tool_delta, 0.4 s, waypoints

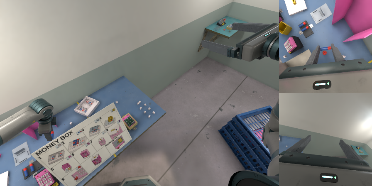R 306 233 471, -32 29 90, 87 -28 40, 128. L -531 741 286, -31 94 -12, -33 1 94, 49. Base. Camera 854, 0 78 63, 100 0 0

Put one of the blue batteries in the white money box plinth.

R500500500 L390613463483501546491
